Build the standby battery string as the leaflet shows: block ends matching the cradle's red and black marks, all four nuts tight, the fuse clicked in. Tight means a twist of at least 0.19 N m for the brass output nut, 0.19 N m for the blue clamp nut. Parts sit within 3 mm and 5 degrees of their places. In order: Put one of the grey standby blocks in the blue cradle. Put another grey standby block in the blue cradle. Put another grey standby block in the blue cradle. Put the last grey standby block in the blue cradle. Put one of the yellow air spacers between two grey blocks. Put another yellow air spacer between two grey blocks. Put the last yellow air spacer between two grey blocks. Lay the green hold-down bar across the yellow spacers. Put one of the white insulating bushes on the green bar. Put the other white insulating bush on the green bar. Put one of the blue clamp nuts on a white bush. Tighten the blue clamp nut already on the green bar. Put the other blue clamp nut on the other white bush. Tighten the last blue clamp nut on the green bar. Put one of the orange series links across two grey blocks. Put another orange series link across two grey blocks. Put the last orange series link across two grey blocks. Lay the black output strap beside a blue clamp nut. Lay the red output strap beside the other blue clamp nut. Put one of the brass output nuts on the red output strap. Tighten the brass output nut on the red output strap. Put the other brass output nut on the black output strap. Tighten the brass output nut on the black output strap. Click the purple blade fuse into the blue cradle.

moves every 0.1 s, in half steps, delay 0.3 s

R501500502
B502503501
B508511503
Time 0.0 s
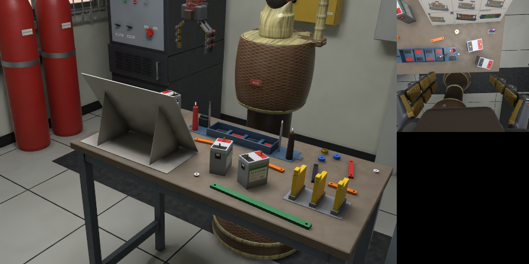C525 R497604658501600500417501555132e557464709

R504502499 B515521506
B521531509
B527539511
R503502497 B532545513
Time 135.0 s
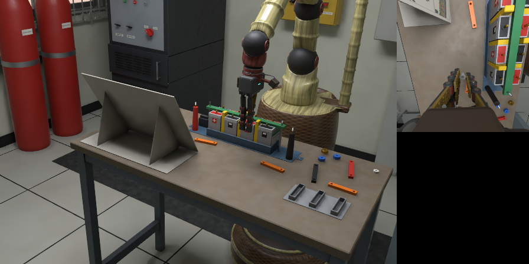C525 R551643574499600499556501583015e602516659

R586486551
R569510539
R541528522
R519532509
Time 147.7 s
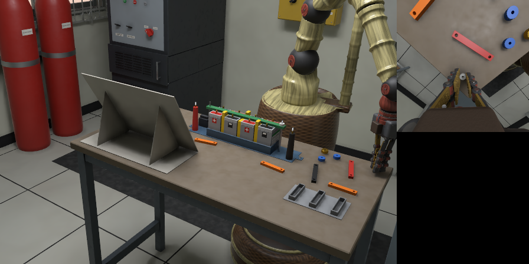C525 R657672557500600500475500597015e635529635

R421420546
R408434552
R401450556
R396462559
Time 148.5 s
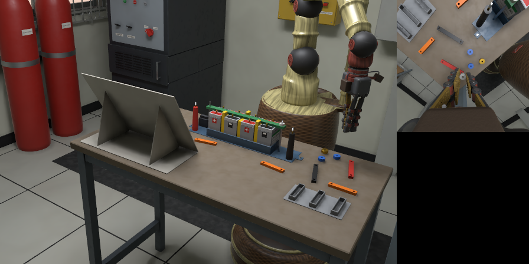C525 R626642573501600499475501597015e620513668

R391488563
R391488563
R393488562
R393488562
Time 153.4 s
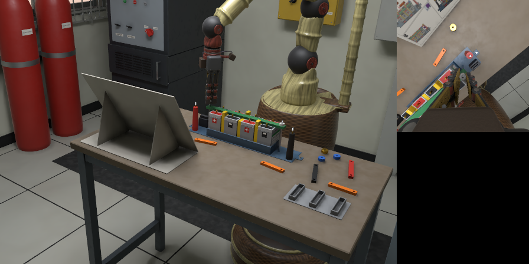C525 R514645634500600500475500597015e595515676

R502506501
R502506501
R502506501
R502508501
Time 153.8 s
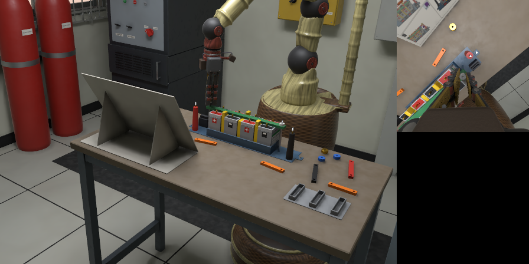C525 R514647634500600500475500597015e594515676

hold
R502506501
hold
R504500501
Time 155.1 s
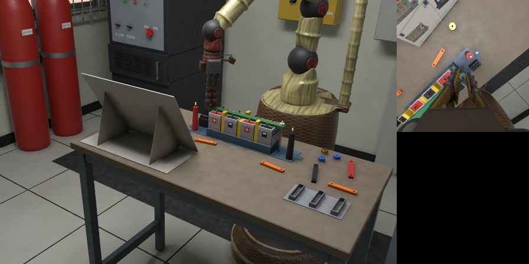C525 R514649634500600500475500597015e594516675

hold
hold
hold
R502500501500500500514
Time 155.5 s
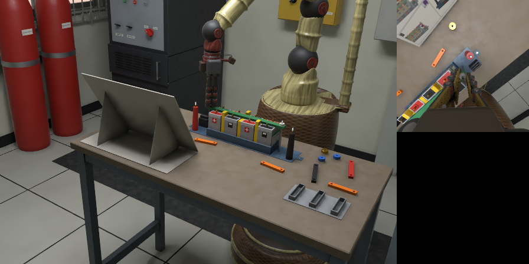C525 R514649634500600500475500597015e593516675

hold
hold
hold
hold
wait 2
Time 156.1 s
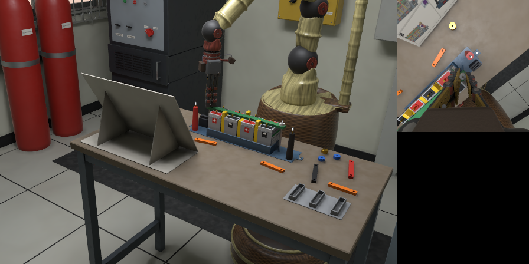C525 R514649634500600500475500597018e593516675

hold
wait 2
R505486503
R508468500500500500516
R524446489500494500500
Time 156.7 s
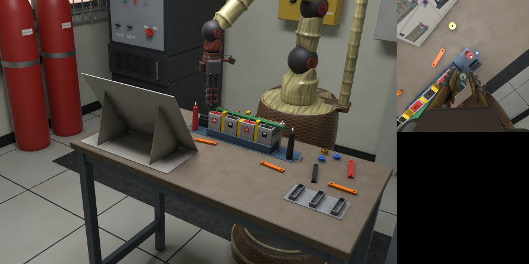C525 R514649634500600500475500597029e593516675

R548436477500488500500
R576448461500474500500
R597468447500462500500
R608484440500452500500
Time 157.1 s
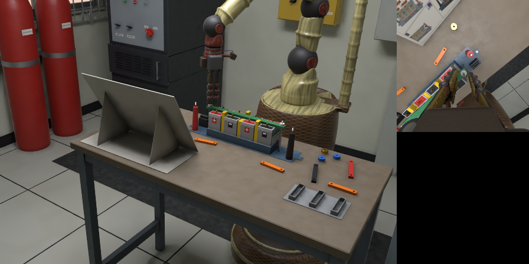C525 R518641632500600500472500596032e601513678

R610490439499442498500
R612492439499436498500
R611492437499432498500
R611490437499428498500
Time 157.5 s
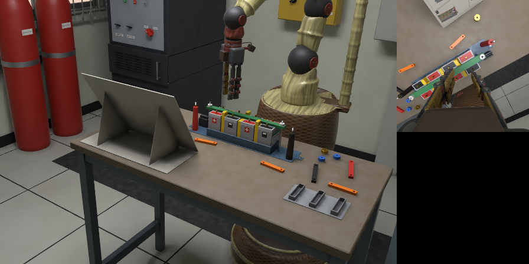C525 R538634620499600500445499583045e613511683

R612490439499426496500
R611494437499428496500
R613500436499430496500
R613506436499434496500
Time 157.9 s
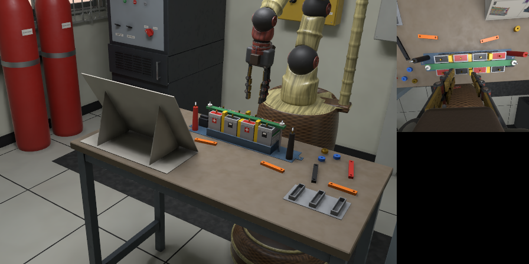C525 R562632606498600501411498545045e618511686

R611514437499438496500
R609528437499446496500
R606542440499456498500
R599562444499468498500
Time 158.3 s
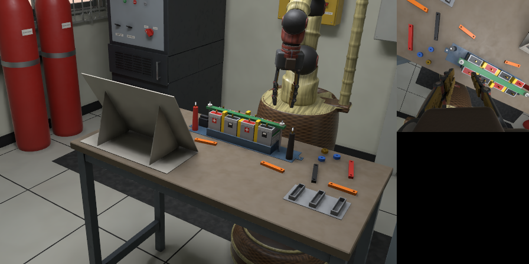C525 R585632593499600500400499496045e617511683

R588580451497478497500
R567598463
R547606475
R527598486
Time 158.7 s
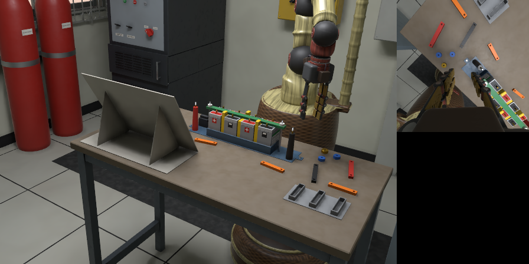C525 R607643580498600501406499467045e617514667

R515582494
R506558500
R502536501
R501516502
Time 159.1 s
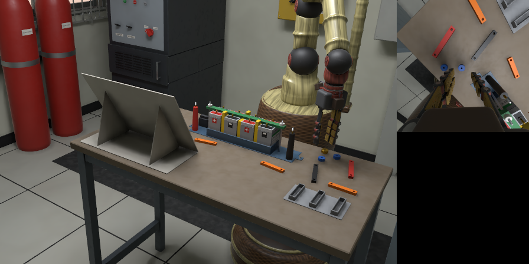C525 R615664575499600500406499465045e618520652

hold
hold
hold
hold
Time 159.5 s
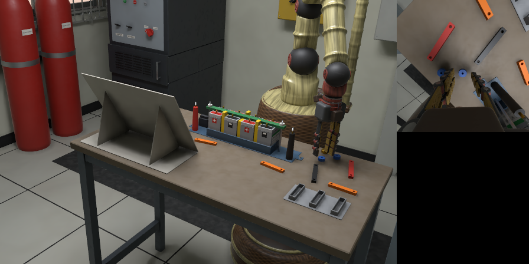C525 R615670575499600500406499465045e618521649

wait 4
R502504501502498499500
R502508501
R502510499
R502510501
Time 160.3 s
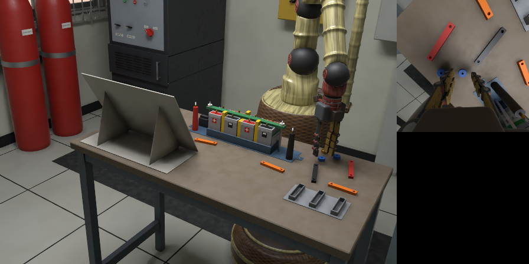C525 R615671575500600500407500464045e618522649

R502512501
R502512501
R502512501
R503510503
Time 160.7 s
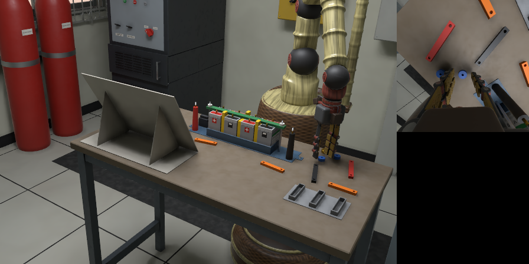C525 R615673575500600500407500464045e618523647

R501510504
R501508502
R502506501
R502506501
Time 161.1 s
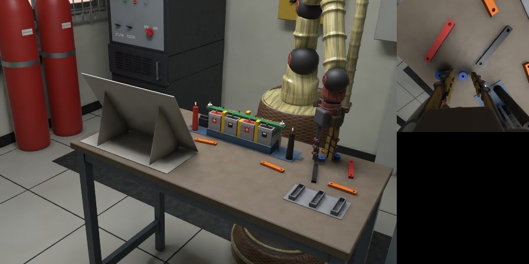C525 R616675575500600501407500464045e618524645

R502506501
R502506501
R501500502
hold
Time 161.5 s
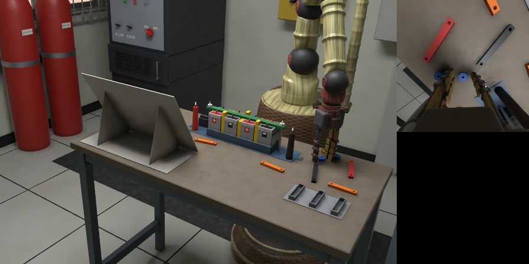C525 R616677575500600500407500464045e618524644

hold
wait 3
R502496501500500500465
R502492501
hold
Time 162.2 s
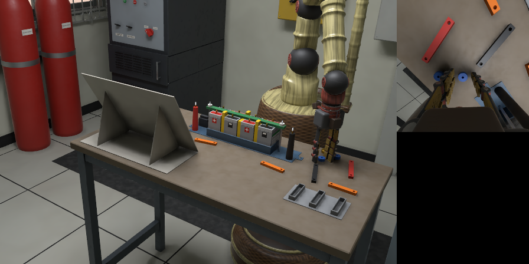C525 R615677575500600500407500464045e618524644

hold
hold
hold
hold
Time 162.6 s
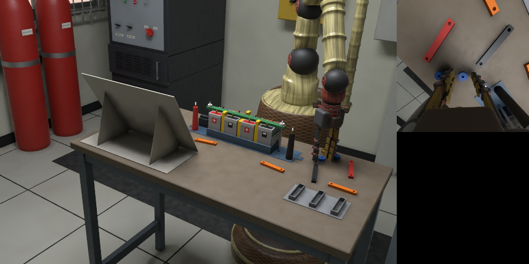C525 R616676575500600500407500464041e618524645

hold
hold
hold
hold
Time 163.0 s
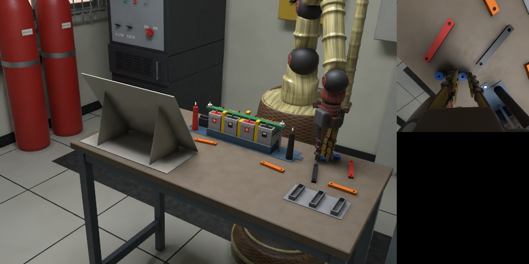C525 R616676575500600500407500464023e618524645

hold
R501484502
R499464502
R493436506500492500500
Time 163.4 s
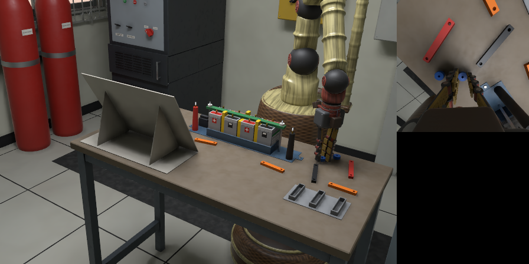C525 R616676575500600500407500464022e618524645

R485414512500480500500
R467400517500454500500
R452402523501426502500
R449420524502408501500
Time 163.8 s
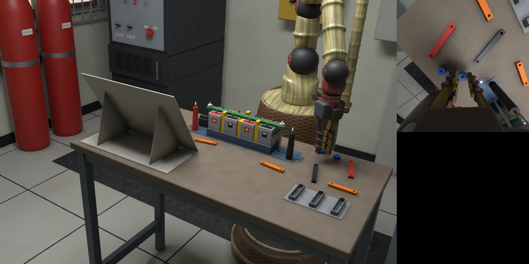C525 R614663575500600499410500457022e618519655

R452438523503402503500
R456454520503398503500
R458460520502396501500
R458466522502398501500
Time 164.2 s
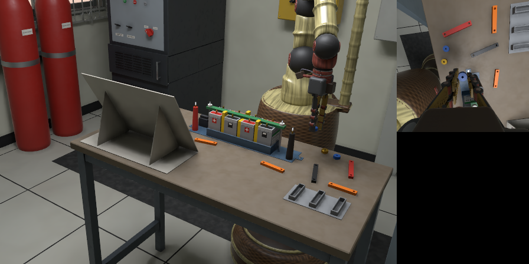C525 R603645580501600499452500412022e616513669

R456468522501398502500
R454470523501398502500
R451474524501402502500
R447486525501418502500
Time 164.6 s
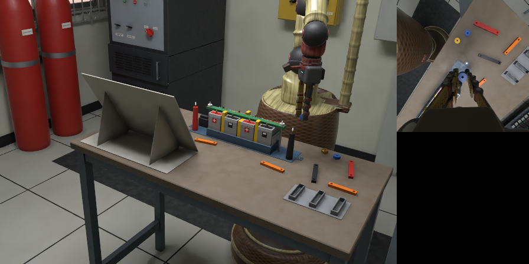C525 R593637584501600500528499404022e616512676

R447502525501440502500
R463520518502468501500
R484532511
R499532502501498502500
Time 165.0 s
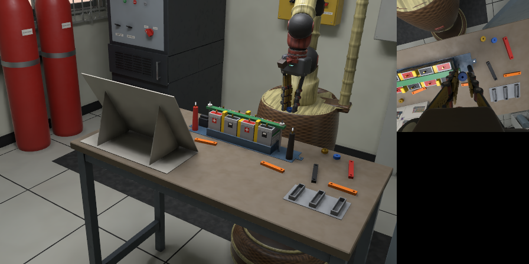C525 R582634589501600499578499437022e615511679

R503524503
R504514501
R502508501
hold
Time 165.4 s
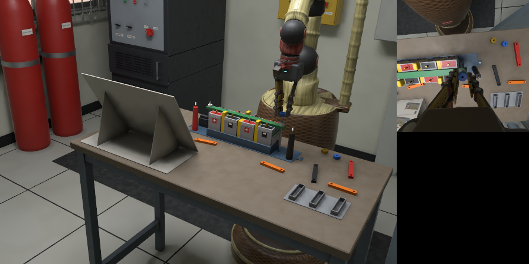C525 R579640590501600500581500441022e614512676

R502500501
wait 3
R504500501
R506504498
R506506498
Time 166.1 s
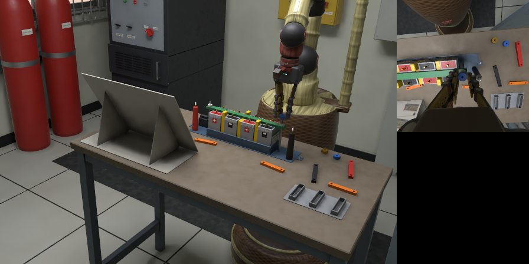C525 R579641590500600500581500441022e613512675

R504506501
R502506501
R503506503
R502508501
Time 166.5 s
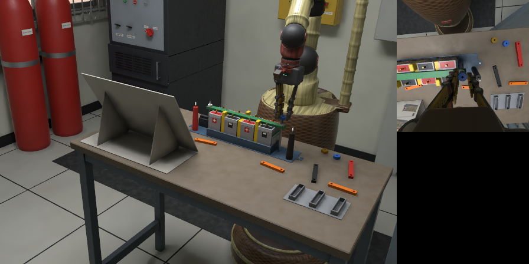C525 R580643589500600500581500441022e613512674

R502506501
R502502501
R502502501
R502506501
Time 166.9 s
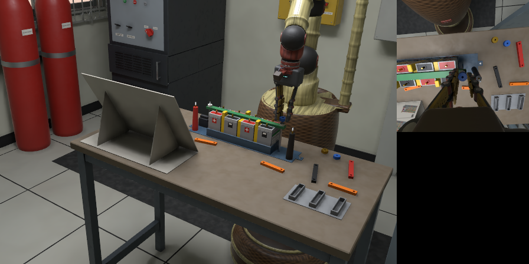C525 R580644590500600500581500441022e613513673

R504506501
R504506501
hold
hold
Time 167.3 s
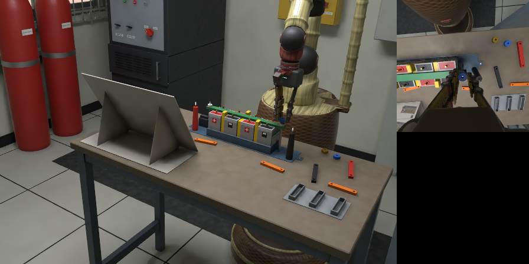C525 R580645590500600500581500441022e613513673

hold
hold
hold
R502500501
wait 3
R502504501501522502500
R504506501499550502500
R504506501499578502500
R504506501500598500500
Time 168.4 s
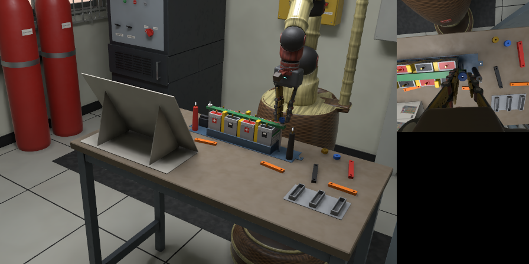C525 R580645590500600500579500439022e613513673

R502506501500608500500
R502504501498610501500
R502504501498612501500
R502502501498612501500
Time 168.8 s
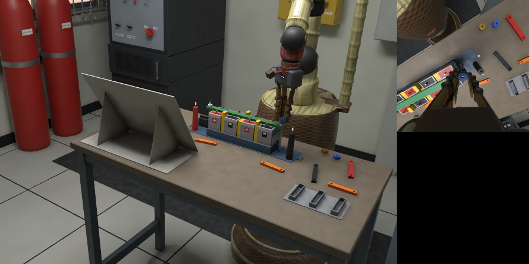C525 R580645590500600500529500404022e613513673

R504502501498610501500
R504500501498610501500
R504500501496612501500
R504500501496612501500
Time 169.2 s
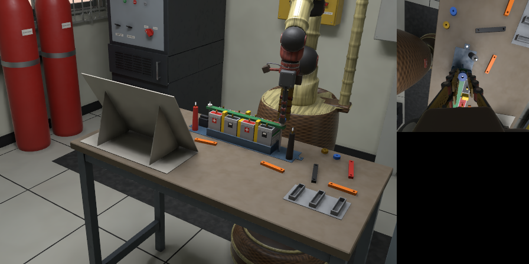C525 R579645590500600501449500414022e613513673

R504500501496612501500
R504500501498610501500
R504500501498610501500
R504500501499612502500
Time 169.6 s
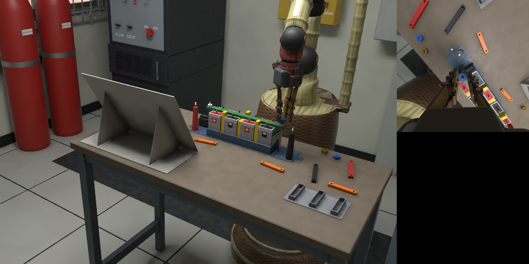C525 R579645590500600500402500479022e613513673

R504500501499612502500
R504500501499610502500
R506500500499610502500
R506500500498612501500
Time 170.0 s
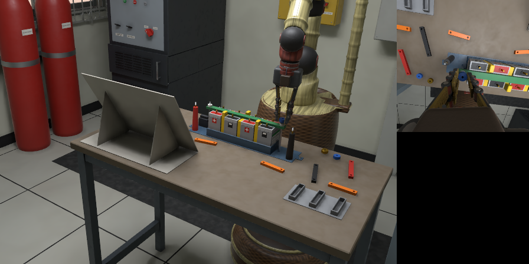C525 R579645590500600500419500558022e613513673

R506500500498612501500
R506500500498610501500
R504500501498610501500
R504500501498612501500
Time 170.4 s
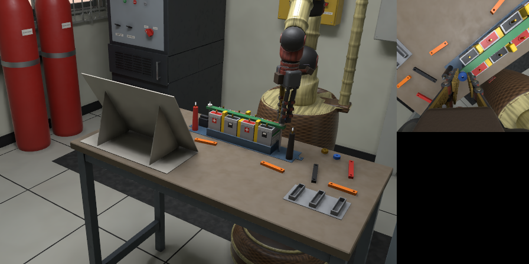C525 R579645590500600500488500599022e613513673

R504500501496612501500
R504500499497610503500
R504500499499610502500
R504500499499606502512
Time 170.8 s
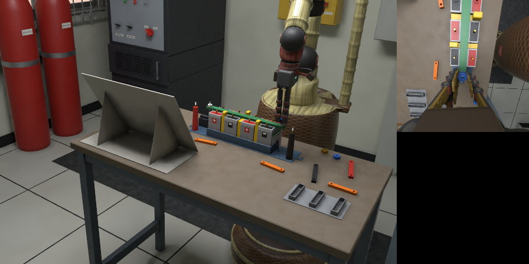C525 R580645590500600501565499576022e613513673

R504500499497586503500
R504500501497562503500
R504500501499534502500
R502500501
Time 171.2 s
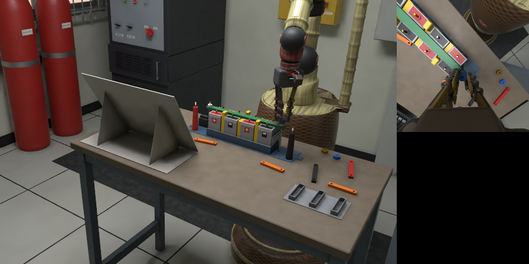C525 R580645590501600501600499506022e613513673

hold
hold
hold
hold
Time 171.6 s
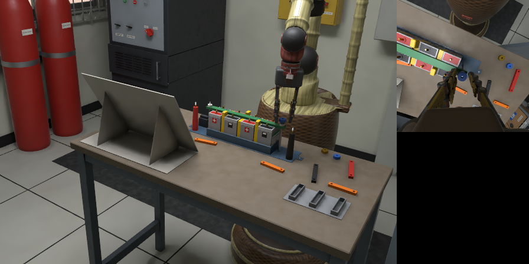C525 R580645590500600500599500485034e613513673

hold
R502500501499476498500
R502500501499450498500
R502500501500422500500
R503500503500402500500
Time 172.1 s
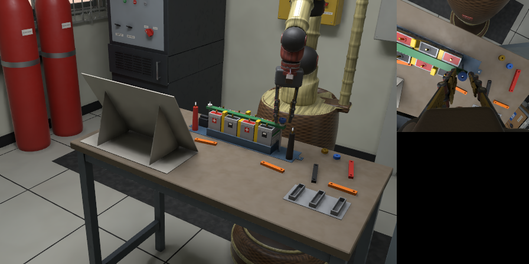C525 R580645590500600500600500492034e613513673

R503498503500392500500
R502498501501390502500
R504498501501388502500
R504500501500388500500
